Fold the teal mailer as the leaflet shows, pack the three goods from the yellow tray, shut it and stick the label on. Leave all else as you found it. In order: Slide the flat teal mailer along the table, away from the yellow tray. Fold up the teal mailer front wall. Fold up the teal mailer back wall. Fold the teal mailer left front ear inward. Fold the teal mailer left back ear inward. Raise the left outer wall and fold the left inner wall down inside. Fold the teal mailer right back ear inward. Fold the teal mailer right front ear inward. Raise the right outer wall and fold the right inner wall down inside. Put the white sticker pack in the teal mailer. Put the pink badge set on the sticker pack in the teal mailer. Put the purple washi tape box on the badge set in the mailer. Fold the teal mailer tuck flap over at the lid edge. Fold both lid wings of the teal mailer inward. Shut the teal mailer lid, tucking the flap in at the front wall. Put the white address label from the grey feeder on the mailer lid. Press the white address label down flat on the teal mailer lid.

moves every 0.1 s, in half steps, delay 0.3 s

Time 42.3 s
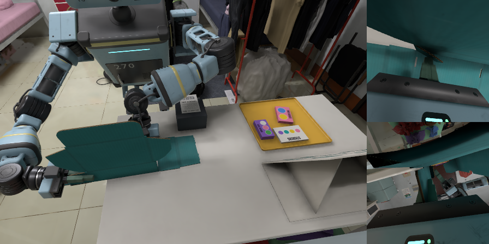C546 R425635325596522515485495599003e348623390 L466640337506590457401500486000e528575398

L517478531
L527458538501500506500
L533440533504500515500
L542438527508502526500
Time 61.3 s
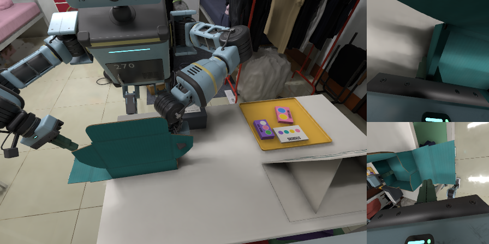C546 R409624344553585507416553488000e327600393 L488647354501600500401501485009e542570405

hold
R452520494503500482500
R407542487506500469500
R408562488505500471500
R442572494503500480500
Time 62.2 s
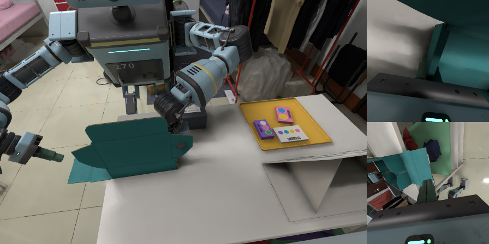C546 R391638342569572509429570490000e317608403 L488647354501600500401501485009e542570405

R538530506
R544504505
R529480505
R510460500
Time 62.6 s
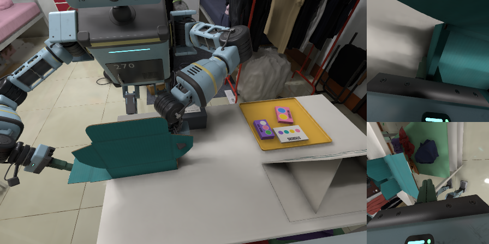C546 R395653342569572510429570490000e319613405 L488647354501600500401501485009e542570405

R506444499500500497500
R510436500501500496500
R516434499502500494500
R522434501502500491520
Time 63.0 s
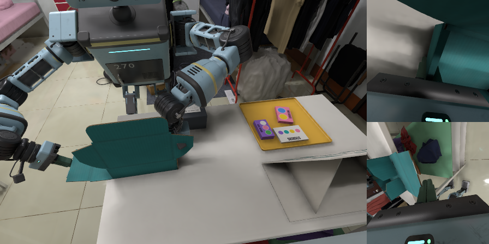C546 R400647343569572509429570490000e320613403 L488647354501600500401501485009e542570405

R528442503501500486500e502484491
R530454503503500482540e504494495
R535472504503500480539
R544486505503500477540
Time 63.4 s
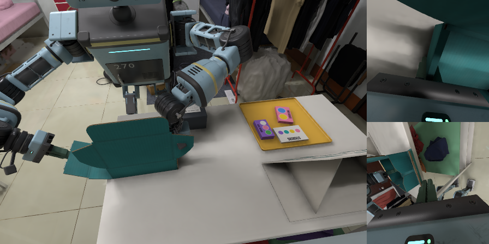C546 R404633343573567510433574491009e321610401 L488647354500600499401500485009e542570405

R557494508504500475530
R570498510503500472516
R579502512502500474500
R580504510504500478496
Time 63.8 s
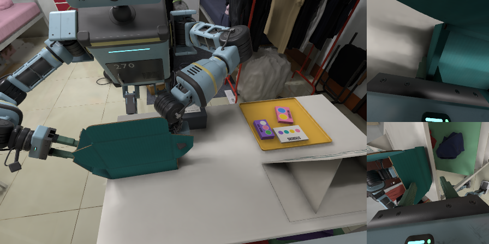C546 R412628344583555512446584492067e322611400 L488647354501600500401501485009e542570405

R573500510502500484500e532522487
R561498509501500496500
R544496505497500520500
R535500504493500545496
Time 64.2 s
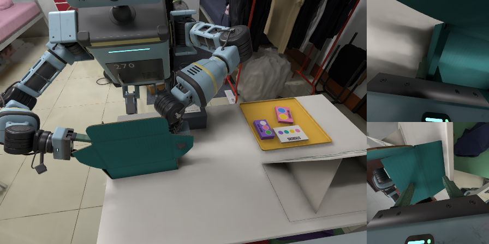C546 R428628347591539513462592495072e329619399 L488647354501600500401501485009e542570405

R526508502490500566500
R519516502489500577494
R511518498488500579500
R507518498489500574495e579426452
